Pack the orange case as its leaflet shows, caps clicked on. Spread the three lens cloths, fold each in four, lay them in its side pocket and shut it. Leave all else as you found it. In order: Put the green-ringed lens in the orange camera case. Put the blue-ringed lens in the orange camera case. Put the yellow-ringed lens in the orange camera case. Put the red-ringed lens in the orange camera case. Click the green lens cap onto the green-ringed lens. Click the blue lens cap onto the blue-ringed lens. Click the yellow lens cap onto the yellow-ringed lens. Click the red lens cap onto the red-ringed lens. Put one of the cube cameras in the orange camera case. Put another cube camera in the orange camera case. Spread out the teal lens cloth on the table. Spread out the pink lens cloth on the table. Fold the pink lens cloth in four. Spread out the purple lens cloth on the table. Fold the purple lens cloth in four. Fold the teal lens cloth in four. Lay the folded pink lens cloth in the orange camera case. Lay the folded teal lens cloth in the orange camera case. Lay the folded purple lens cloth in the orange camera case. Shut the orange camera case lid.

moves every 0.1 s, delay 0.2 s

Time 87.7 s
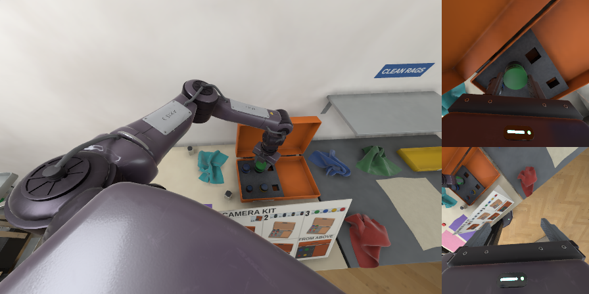C555 R614550255500600500585500448110e584485185 L549663339500600500575500433051e483561332 E532554

L497503499
L497503500
hold
L498502501
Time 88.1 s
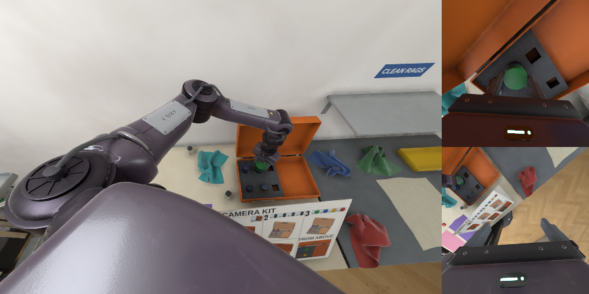C555 R614550255500600500585500448110e584485185 L549663339500600500574500433051e482561332 E532554

hold
L499503501
L499503500
L500503500
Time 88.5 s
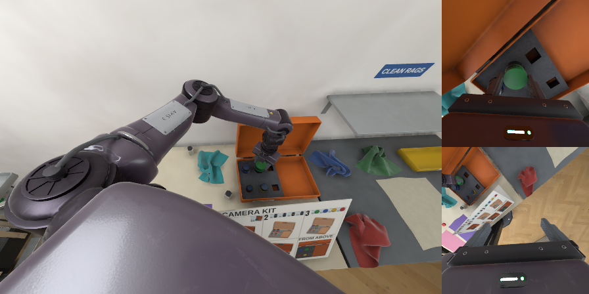C555 R614550255500600500585500448110e584485186 L549663339500600499574500433051e483561332 E532554

L500502499
hold
L500502498
L499502497
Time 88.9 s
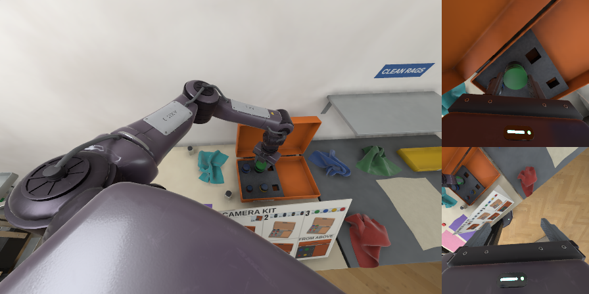C555 R614550256500600500585500448110e584485186 L549663339500600500575500433051e483561332 E532554

hold
L498502497
L497502496
L496502497
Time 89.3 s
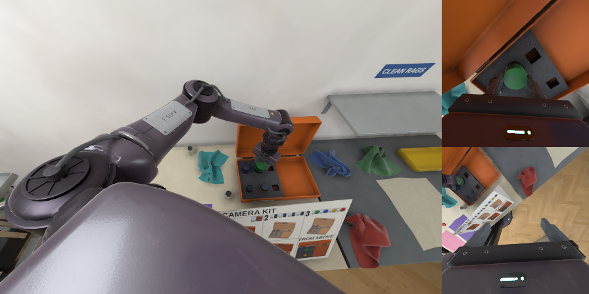C555 R614550255500600500585500448110e584485185 L549663339500600500575500433051e483561332 E532554

hold
L496503498
L495503499
hold
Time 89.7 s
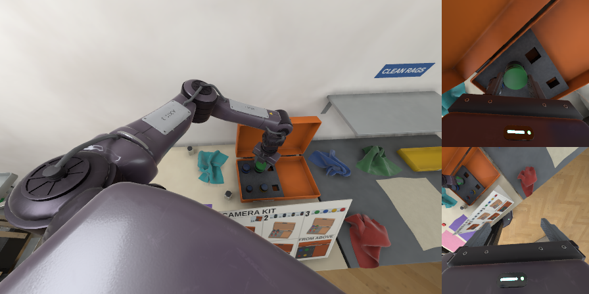C555 R614550255500600500585500448110e584485185 L549663339500600501574500433051e482561332 E532554

L497503500
L497503501
L497503502
L498503502
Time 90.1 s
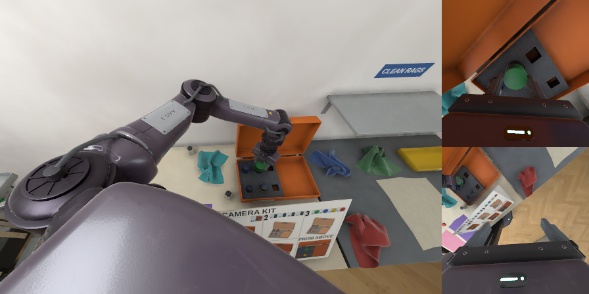C555 R614550255500600500585500448110e584485185 L549663339500600500574500433051e482561332 E532554

L499503502
hold
L499503502
L500503502
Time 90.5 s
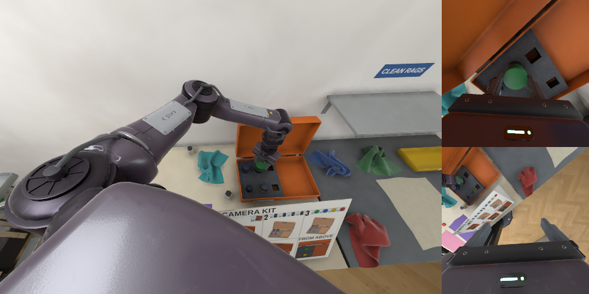C555 R614550256500600500585500448110e584485186 L549663340500600499575499433051e482561332 E532554

L500502501
L500502500
L501503500
L501502499
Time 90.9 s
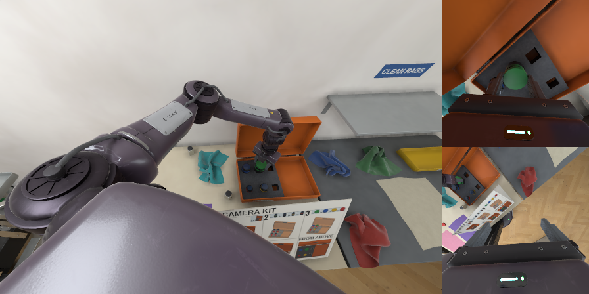C555 R614550256500600500585500448110e584485186 L549663339500600499575500433051e483562332 E532554

L500502499
L499502498
L500502498
L499502497
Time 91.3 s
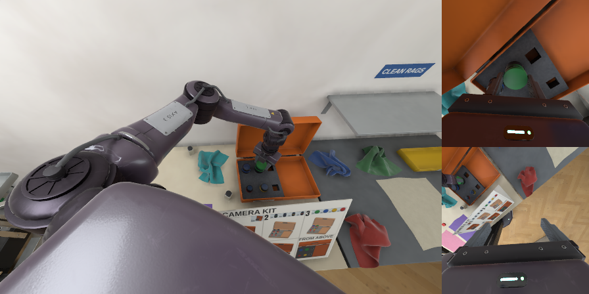C555 R614550255500600500585500448110e584485186 L549663339499600500575500433051e483562332 E532554

L498502497
hold
L496502497
hold
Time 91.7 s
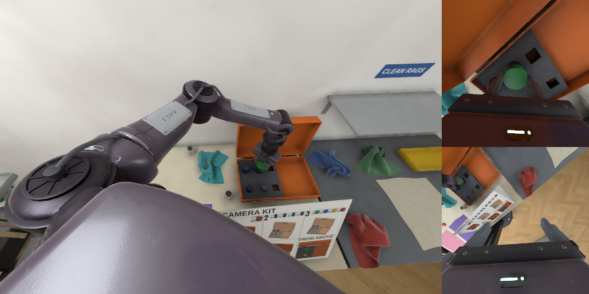C555 R614550255500600500585500448110e584485185 L549663339500600500575500433051e482561332 E532554

L496503498
L496503499
hold
L497503500
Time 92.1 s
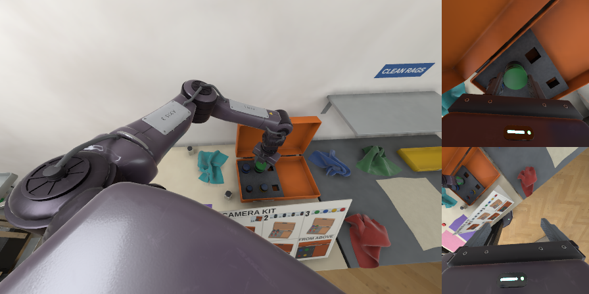C555 R614550255500600500585500448110e584485185 L549663339500600500574500433051e482561332 E532554

hold
hold
hold
hold
